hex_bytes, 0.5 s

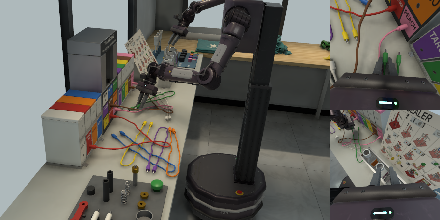R 73 606 2255, -50 74 -45, -67 0 75, 24. L -95 809 1715, -35 82 -45, -80 -1 60, 14. Base. Camera 1620, 2 44 90, 100 -5 0

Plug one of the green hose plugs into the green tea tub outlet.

7FF8007FF800800800C8B6EC5F0896925802648FF1800800800
